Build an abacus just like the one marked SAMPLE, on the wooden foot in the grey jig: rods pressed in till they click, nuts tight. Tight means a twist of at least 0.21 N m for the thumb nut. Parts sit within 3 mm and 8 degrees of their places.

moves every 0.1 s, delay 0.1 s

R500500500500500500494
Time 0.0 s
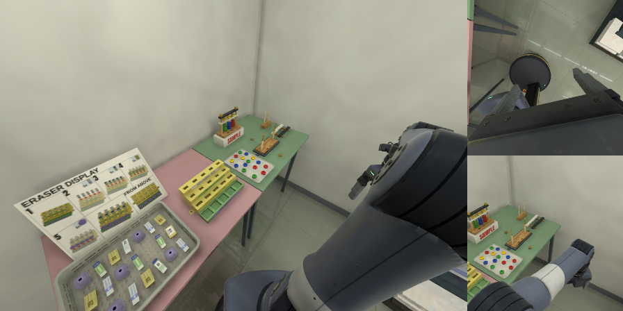C540 R615609329500600500600500504110e553528275

R496501502
R489503506500500500477
R478507512
R466511519500500500472
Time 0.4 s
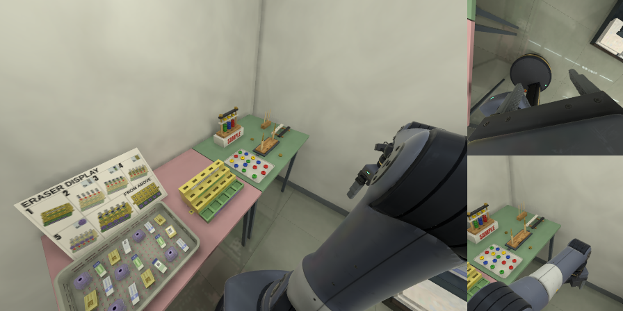C540 R612610331500600500600500504091e552528275

R458513524
R454514526500500500470
R453514526
R453514526501500501471
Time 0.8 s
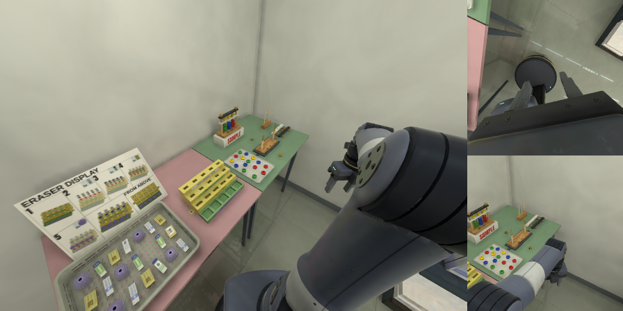C540 R593616342501600499600499504055e548528276

R454514526
R456514525500500501482
R465512521
R476508515
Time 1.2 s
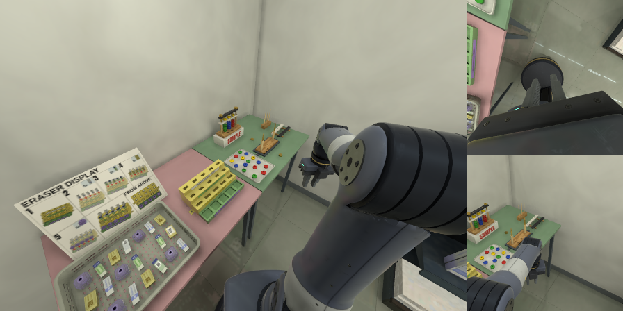C540 R574622353500600499600500504024e546528280

R487503507
R495501502
hold
hold
hold
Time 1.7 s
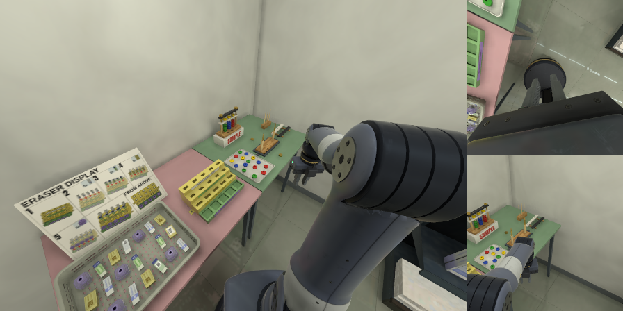C540 R569624356500600500600500504024e545529283

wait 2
B502497502
B504493504
B507488507
B510484511
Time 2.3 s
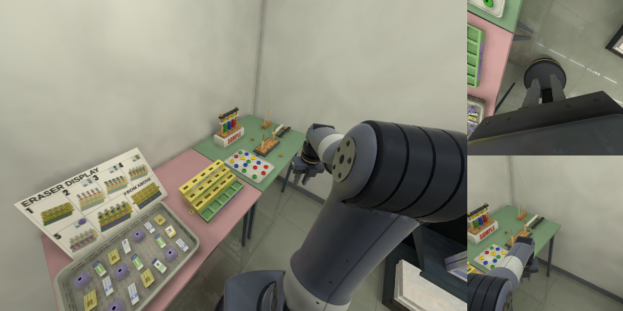C540 R569624356500600500600500504024e546529283

B513479514
B516475516
B519470519
B522467522
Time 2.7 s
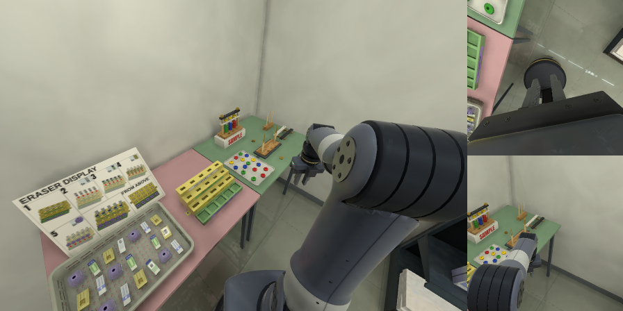C541 R568628351500600500600500504024e545533278

B524463525
B526459527
B528456529
B531453531
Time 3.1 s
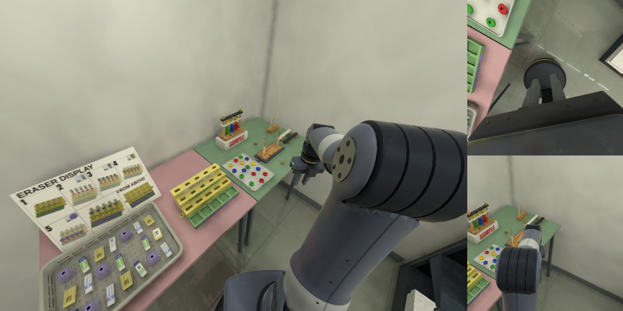C541 R568627354500600500600500502024e542532282

B533450533
B534447535
B536445536
B537444537
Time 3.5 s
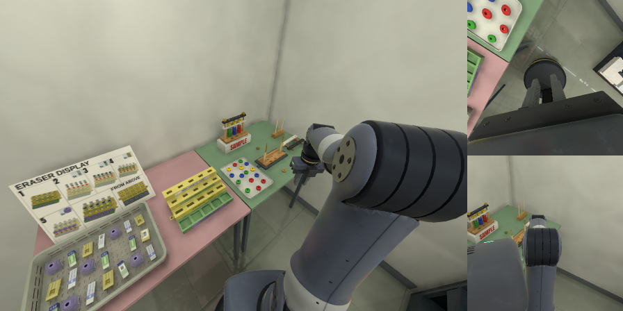C541 R571632349500600500600500502024e549537279

B539441539
B540439540
B540439540
B540439540
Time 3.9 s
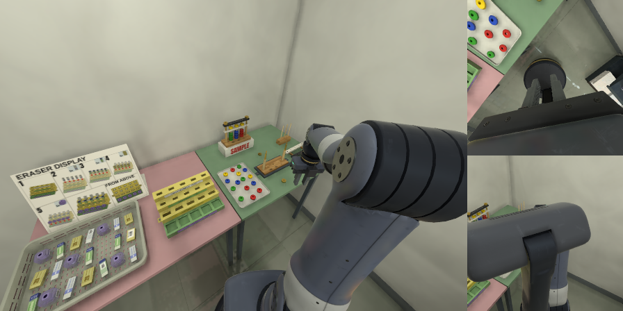C540 R571626358500600500600500505024e548531285

B541438541
B542438542
B541438541
B540439540
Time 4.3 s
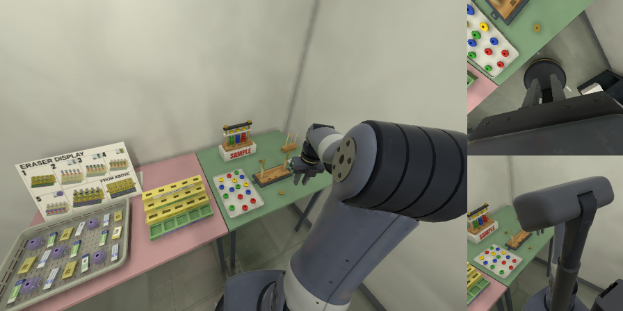C540 R570626359500600500600500506024e547531286

B540440540
B538442539
B538443538
B536445536
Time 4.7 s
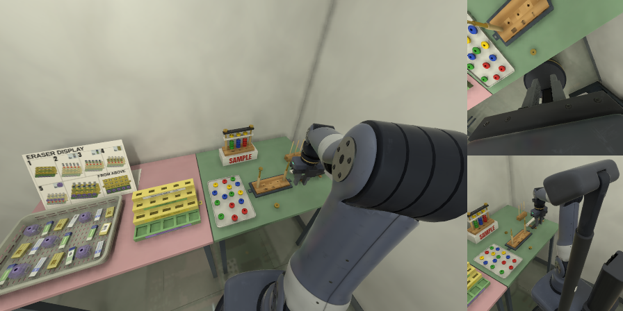C540 R571626358500600500600500505024e548531285

B534447535
B533450534
B531453531
B529456529
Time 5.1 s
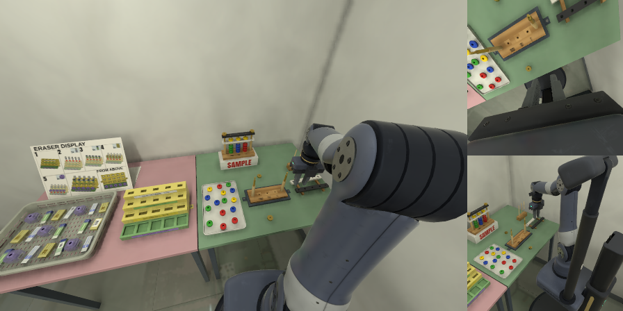C541 R571623354500600500600500504024e547528281

B527458527
B524463524
B521466522
B518471520
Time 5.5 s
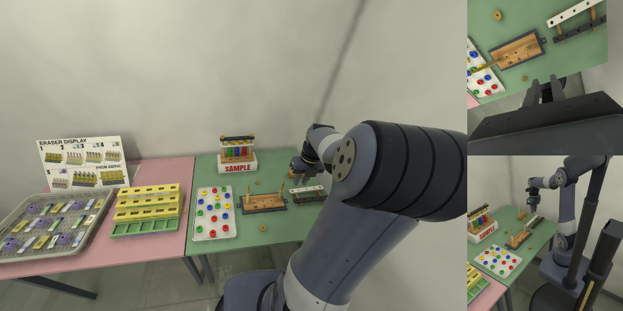C540 R570629356500600500600500504024e546534283

B516475517
B513479514
B510484510
B507488507
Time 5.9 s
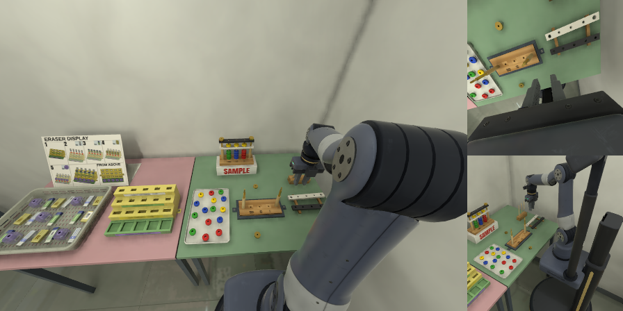C540 R569626353500600500600500503024e545531281

B505493505
hold
hold
hold
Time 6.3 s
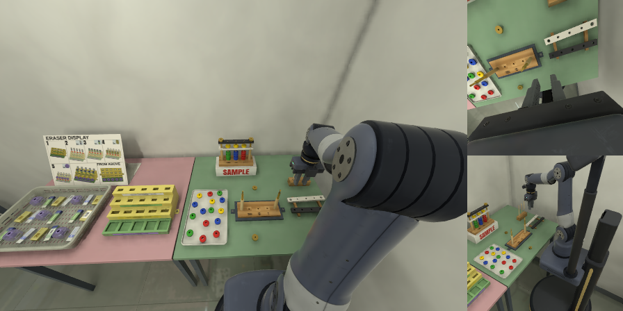C540 R571626352500600500600500502024e546531279

hold
R501500501
R503501505
R505503511
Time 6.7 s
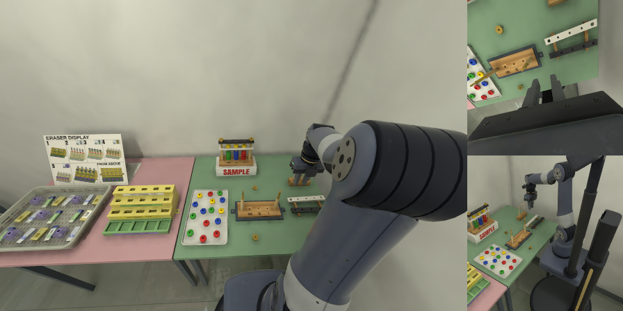C541 R567626352500600500600500502024e542531279

R510506522
R515509532
R518511538
R520511542
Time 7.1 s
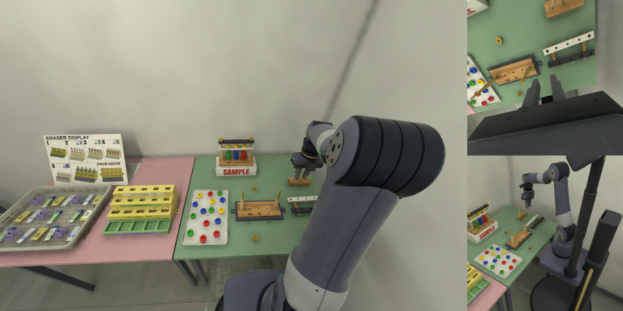C541 R572629363500600499600500502024e545534288

R520511543
R520512543
R520512543
R520512542
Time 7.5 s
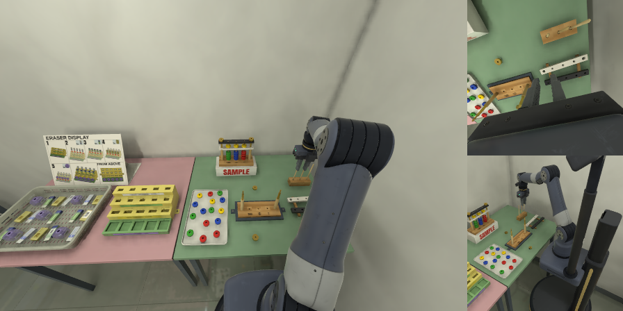C541 R581634383499600499600501503024e553544307

R518511540
R516509535
R512506526
R508504515
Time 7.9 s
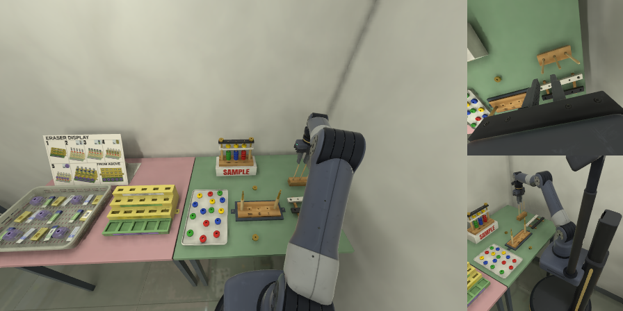C541 R589639399500600499600501503024e559558322

R503501506
R501500501
hold
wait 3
R500498499
